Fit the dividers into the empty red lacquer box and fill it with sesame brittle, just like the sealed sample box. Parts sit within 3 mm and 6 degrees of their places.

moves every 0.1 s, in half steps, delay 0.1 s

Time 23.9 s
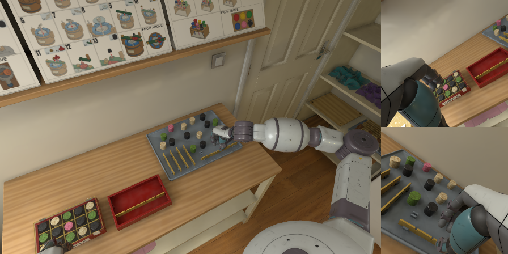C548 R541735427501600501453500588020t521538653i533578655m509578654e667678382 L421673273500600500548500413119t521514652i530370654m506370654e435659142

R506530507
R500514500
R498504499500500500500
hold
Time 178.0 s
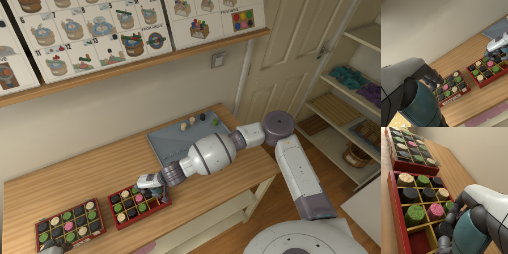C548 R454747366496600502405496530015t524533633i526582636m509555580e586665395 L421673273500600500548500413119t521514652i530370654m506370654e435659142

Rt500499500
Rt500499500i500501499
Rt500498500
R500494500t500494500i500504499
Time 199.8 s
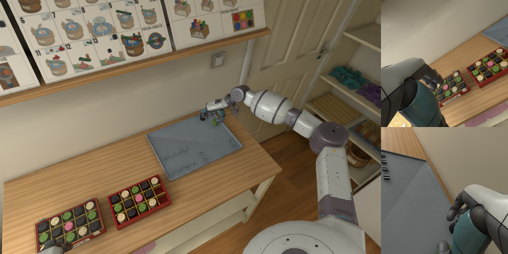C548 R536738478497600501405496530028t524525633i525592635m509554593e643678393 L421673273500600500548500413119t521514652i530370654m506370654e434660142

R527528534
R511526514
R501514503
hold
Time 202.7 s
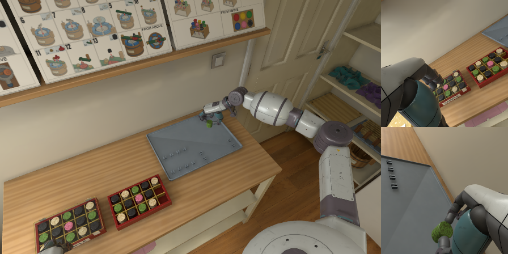C548 R528735465497600502405497530015t524533633i526582636m509555582e645676392 L421673273500600500548500413119t521514652i530370654m506370654e434660143

R435500399e496480498
R433498399e488480501
R433500399e481478503
R432500401e476480505
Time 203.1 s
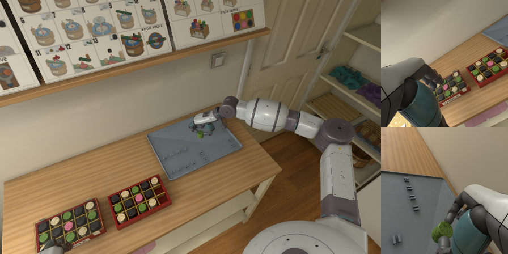C548 R515735445497600502405497530015t524533633i526582636m509555582e644671391 L421673273500600500548500413119t521514652i530370654m506370654e434660142

R434502401e469478506
R434498401499498502500e465476506
R435502399e460476507
R434500401e453480508
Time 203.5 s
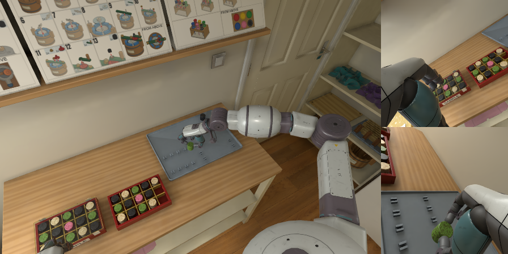C548 R501735425497600502405496530015t524533633i526582636m509555582e639666392 L421673273500600500548500413119t521514652i530370654m506370654e434659142

R432498401e447476507
R432500401e442478507
R435500399e436482507
R434500401e432480505
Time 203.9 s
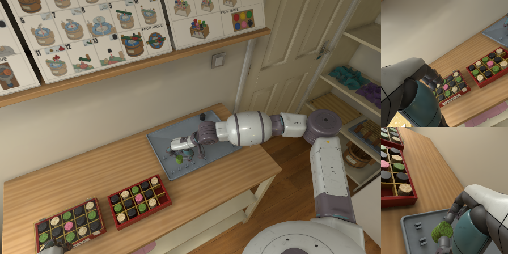C548 R487735405497600502405496530015t524533633i526582636m509555582e628661394 L421673273500600500548500413119t521514652i530370654m506370654e434660143

R435500399
R434498401
R436500402e419492502
R441504411e422490499
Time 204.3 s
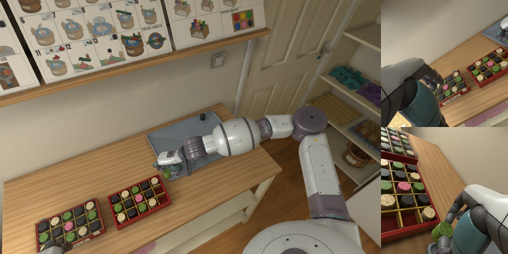C548 R473735385496600502405496530015t524533633i526582636m509555582e613658395 L421673273500600500548500413119t521514652i530370654m506370654e434660143

R450506426e432490496
R468516453
R485520478
R498516495
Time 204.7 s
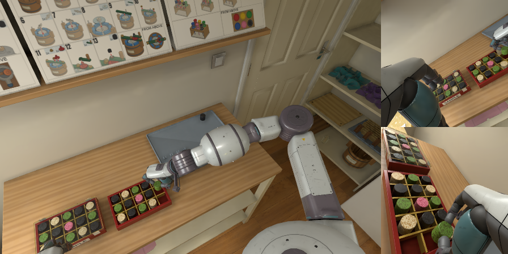C548 R464737372497600503405496530015t524533633i526582636m509555582e599657395 L421673273500600500548500413119t521514652i530370654m506370654e434660142

hold
hold
hold
hold
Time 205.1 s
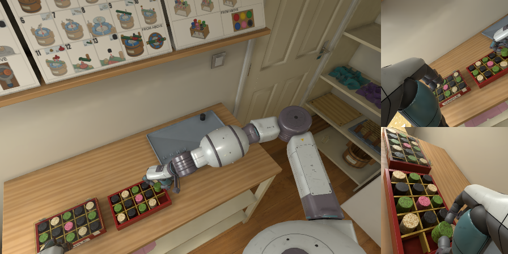C548 R464739372496600502405496530015t524533633i526582636m509555582e599658395 L421673273500600500548500413119t521514652i530370654m506370654e434660142

hold
R502510501
R502520501
R500534500
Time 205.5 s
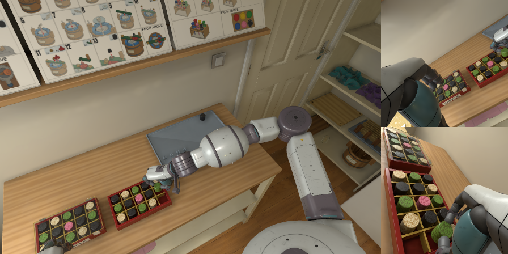C548 R464740372496600502405496530015t524533633i526582636m509555582e599659395 L421673273500600500548500413119t521514652i530370654m506370654e434660142

R500538500
R500534500e497514503
R500522500 Le500500500
R500510500
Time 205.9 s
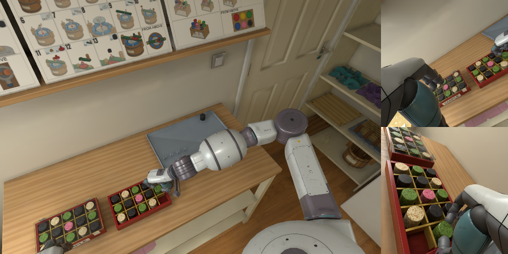C548 R464747372496600502405496530015t524533633i526582636m509555582e598663396 L421673273500600500548500413119t521514652i530370654m506370654e434660142

hold
hold
hold
Rt500501500i500496498
Rt500501500i500499500
